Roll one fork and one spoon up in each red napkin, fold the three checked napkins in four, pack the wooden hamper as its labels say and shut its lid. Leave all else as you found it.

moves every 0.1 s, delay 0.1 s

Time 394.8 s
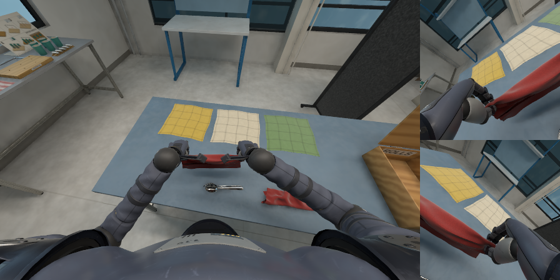C555 R538639326500600505502495600000t516542623i521557625m504556625r487551621l473552609e606614260 L477639328500600505498505400000t516458623i521443626m504445625r487450622l472448610e424628250 E500554

B496500562
B496500567
B496500572
B496500575
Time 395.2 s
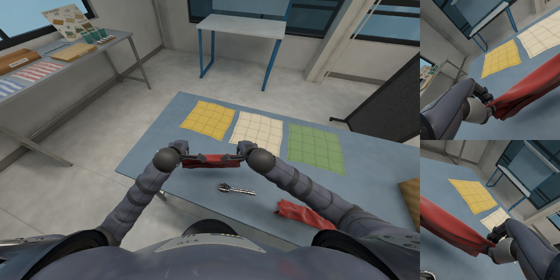C555 R538639326500600505502495600000t516542623i521557625m504556625r487551621l473552609e607614258 L477639328500600505498505400000t516458623i521443626m504445625r487450622l472448610e425628253 E500554

B495500578
Lt501487495 B495500581
B496500583
L499500499 B496500584
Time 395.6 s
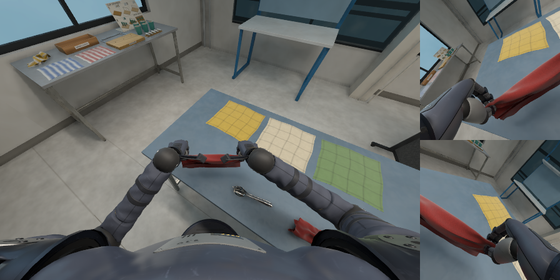C555 R538639326500600505502495600000t516542623i521557625m504556625r487551621l473552609e607614257 L477639328500600505498505400000t516458623i521443626m504445625r487450622l472448610e425628253 E500554

L499500500500499500500 B495500586
B495500587
B495500586
B495500585
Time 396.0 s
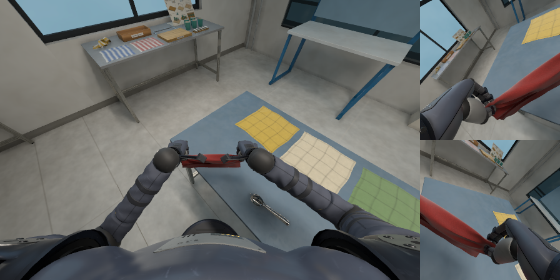C555 R538639326500600505502495600000t516543623i521557625m504555625r487551621l473552609e607614257 L477639327500600505499505400000t516458623i521443626m504445625r487450622l472448610e425628253 E500554

R499500500 B495500584
B495500583
R500500500 B495500580
B495500577
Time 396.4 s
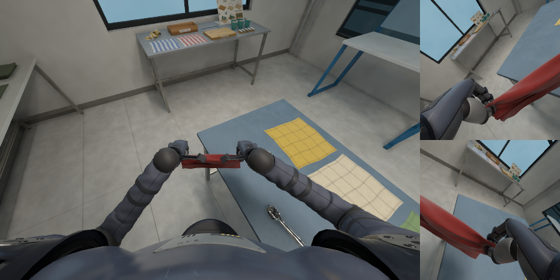C555 R538639326500600505502495600000t516543623i521557625m504555625r487551621l473552609e607614257 L477639327500600505499505400000t516458623i521443626m504445625r487450622l472448610e425628253 E500554

B496500573
B496500569
L501500500 B496500564
R501500500 B496500559
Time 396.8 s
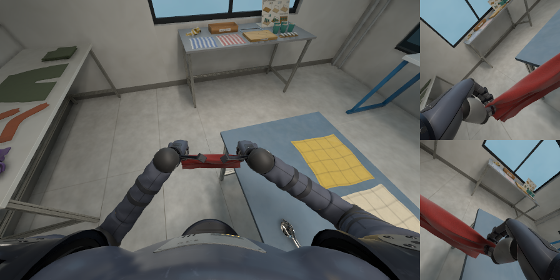C555 R538639326500600505502495600000t516543623i521557625m504555625r487551621l473552609e607614258 L477639327500600505499505400000t516457623i521443626m504445625r487450622l472448610e425628252 E500554

B497500553
B497500548
B498500542
B498500535
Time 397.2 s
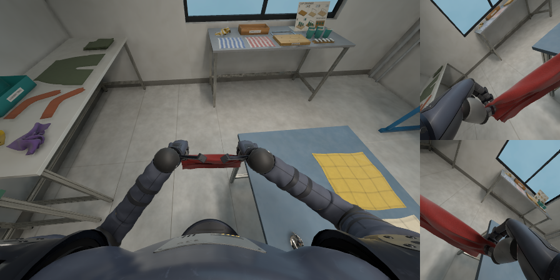C555 R538639326500600505502495600000t516543623i521557625m504555625r487551621l473552609e606614260 L477639327500600505499505400000t516457623i521443626m504445625r487450622l472448610e425628250 E500554

L501500500 B498500528
B498500521
R501499499 B499500515
L501499500500501500500 B500500508
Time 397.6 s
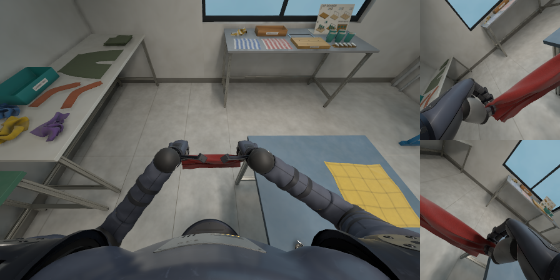C555 R538639326500600505502495600000t516543623i521557625m504555625r487551621l473552609e606614260 L477639327500600505499505400000t516457623i521443626m504445625r487450622l472448610e425628251 E500554

R501500500 L501500501 B503500502
B510500499
B522500499
B534500499
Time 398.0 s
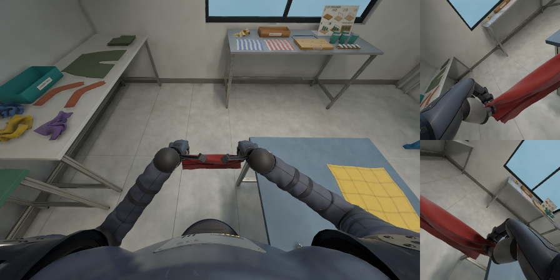C554 R539639327500600506502494600000t516543623i521557625m504555625r487551621l473552609e606614260 L477639328500600506498506400000t516457623i521443626m504445625r487450622l472448610e425628251 E500554

B544500498
B552500497
B559500498
B564500498
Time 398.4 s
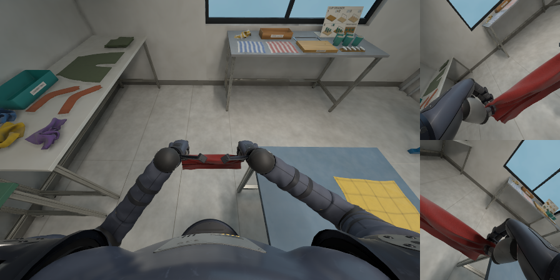C555 R539639326500600506502494600000t516543623i521557625m504555625r487551621l473552609e606614257 L477639328500600505498505400000t516457623i521443626m504445625r487450622l472448610e425628247 E500554

B566500499
B566500499
B564500500
B560500500
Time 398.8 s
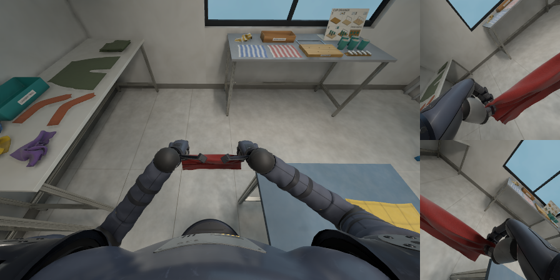C555 R539639326500600505502495600000t516543623i521557625m504555625r487551621l473552609e606614256 L477639327500600505498505400000t516457623i521443626m504445625r487450622l472448610e425628246 E500554

B553500500
B544500500
B534500500
B524500500
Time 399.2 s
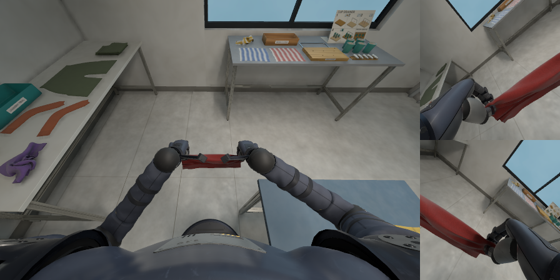C555 R539639326500600505502495600000t516543623i521557625m504555625r487551621l473552609e606614257 L477639327500600505498505400000t516457623i521443626m504445625r487450622l472448610e425628247 E500554

B512500500
B503500498
B499500494
B499500487
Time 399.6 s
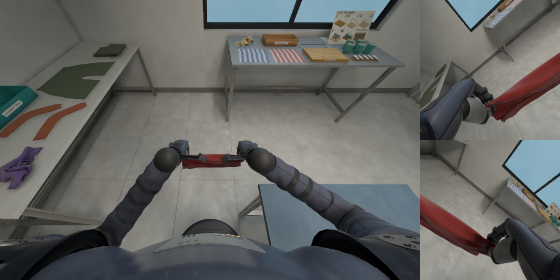C555 R539639326500600505502495600000t516543623i521557625m504555625r487551621l473552609e606614260 L477639327500600505498505400000t516457623i521443626m504445625r487450622l472448610e425628250 E500554

B500500480
R501501501 B500500472
B500500465
L501499499 B500500458
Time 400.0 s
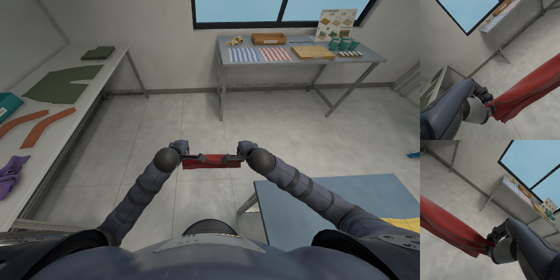C555 R539639326500600505502495600000t516543623i521557625m504555625r487551621l473552609e606614261 L477639327500600505498505400000t516457623i521443626m504445625r487450622l472448610e424628249 E500554

R501499499 B500500452
B500500446
B500500441
B500500437
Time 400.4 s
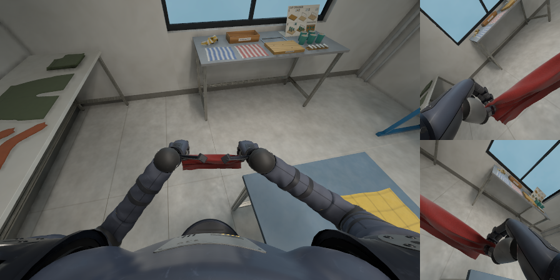C555 R539639326500600505502495600000t516543623i521557625m504555625r487551621l473552609e605614262 L477639328500600505498505400000t516457623i521443626m504445625r487450622l472448610e424628249 E500554

R501500500 L501500500 B500500432
R501500499 L501500500 B500500428
B500500424
B500500421
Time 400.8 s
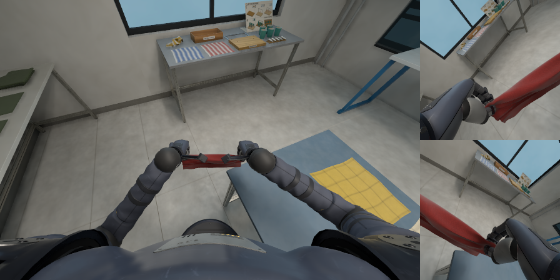C555 R539639326500600505502495600000t516543623i521557625m504555625r487551621l473552609e605614263 L478639328500600505498505400000t516457623i521443626m504445625r487450622l472448610e424628248 E500554

B500500418
B500500416
B501500415
B501500414
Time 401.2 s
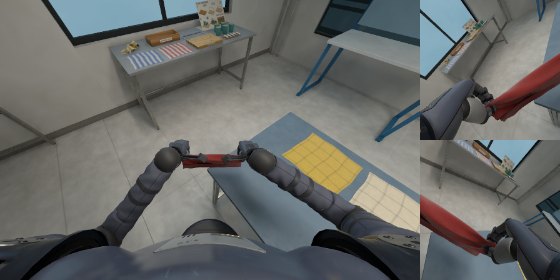C555 R539639326500600505502495600000t516543623i521557625m504555625r487551621l473552609e605614263 L478639328500600505498505400000t516457623i521443626m504445625r487450622l472448610e424628248 E500554

B500500414
B500500415
B500500416
B500500417
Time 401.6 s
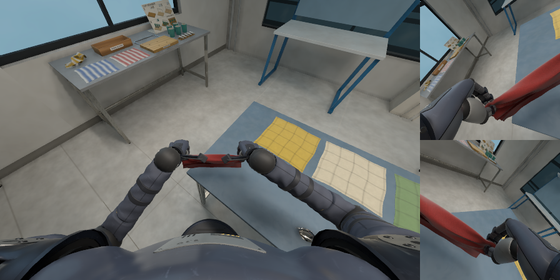C555 R539639326500600505502495600000t516543623i521557625m504555625r487551621l473552609e605614263 L478639328500600505498505400000t516457623i521443626m504445625r487450622l472448610e424628248 E500554

B500500419
B500500422
B500500425
B500500429
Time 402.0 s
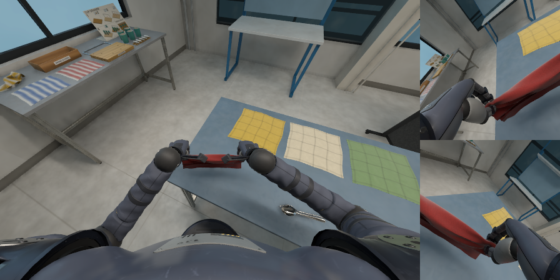C555 R539639326500600505502495600000t516543623i521557625m504555625r487551621l473552609e605614262 L478639328500600505498505400000t516457623i521443626m504445625r487450622l472448610e424628248 E500554

B500500434
B500500439
B501500444
B501500449
